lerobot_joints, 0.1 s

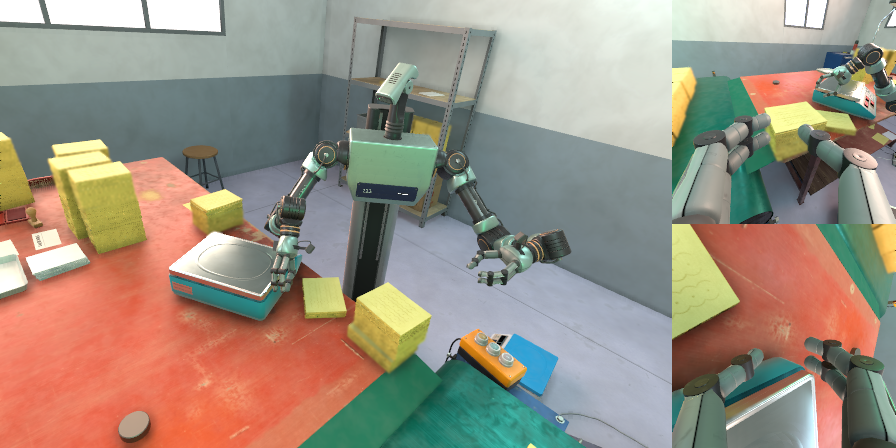R joints 15 29 124 26 -97 32, 554 -324 895, 62 -1 -79, 76 -27 60, 45, tips 0 -32 146, 12 30 147, -12 30 147. L joints 36 30 91 97 -84 40, 599 197 1041, 30 -92 -26, -95 -31 0, 30, tips 0 24 146, 12 -23 147, -12 -23 147. Torso joints 592. Camera 1373 -211 1591, -87 2 -50, -2 100 9
{"right_j1.pos": 15.3, "right_j2.pos": 29.4, "right_j3.pos": 123.7, "right_j4.pos": 26.4, "right_j5.pos": -97.2, "right_j6.pos": 31.6, "right_grip.pos": 36, "right_thumb_x.pos": 0.0, "right_thumb_y.pos": -31.8, "right_thumb_z.pos": 145.9, "right_index_x.pos": 11.5, "right_index_y.pos": 30.4, "right_index_z.pos": 146.5, "right_middle_x.pos": -11.5, "right_middle_y.pos": 30.4, "right_middle_z.pos": 146.5, "left_j1.pos": 36.0, "left_j2.pos": 30.1, "left_j3.pos": 90.7, "left_j4.pos": 97.3, "left_j5.pos": -84.4, "left_j6.pos": 40.1, "left_grip.pos": 24, "left_thumb_x.pos": 0.0, "left_thumb_y.pos": 24.2, "left_thumb_z.pos": 145.6, "left_index_x.pos": 11.5, "left_index_y.pos": -22.6, "left_index_z.pos": 146.6, "left_middle_x.pos": -11.5, "left_middle_y.pos": -23.1, "left_middle_z.pos": 146.6, "t1.pos": 592.3}

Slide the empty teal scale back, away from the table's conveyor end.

{"right_j1.pos": 16.0, "right_j2.pos": 25.4, "right_j3.pos": 119.7, "right_j4.pos": 21.8, "right_j5.pos": -99.4, "right_j6.pos": 20.6, "right_grip.pos": 35, "right_thumb_x.pos": 0.0, "right_thumb_y.pos": -32.1, "right_thumb_z.pos": 146.1, "right_index_x.pos": 11.5, "right_index_y.pos": 30.2, "right_index_z.pos": 146.2, "right_middle_x.pos": -11.5, "right_middle_y.pos": 29.9, "right_middle_z.pos": 146.1, "left_j1.pos": 36.0, "left_j2.pos": 30.1, "left_j3.pos": 90.8, "left_j4.pos": 97.4, "left_j5.pos": -84.4, "left_j6.pos": 40.1, "left_grip.pos": 24, "left_thumb_x.pos": 0.0, "left_thumb_y.pos": 24.1, "left_thumb_z.pos": 145.6, "left_index_x.pos": 11.5, "left_index_y.pos": -22.1, "left_index_z.pos": 146.2, "left_middle_x.pos": -11.5, "left_middle_y.pos": -22.6, "left_middle_z.pos": 147.0, "t1.pos": 592.3}
